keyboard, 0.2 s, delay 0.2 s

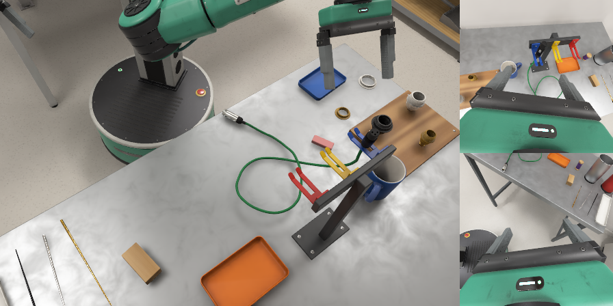R -474 573 635, 66 64 -40, -27 -29 -92, 110. L 237 464 445, 17 71 -69, -96 -3 -28, 102. Camera 794, 2 85 52, 100 -3 0

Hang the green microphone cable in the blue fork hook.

L> f1 w1 z8
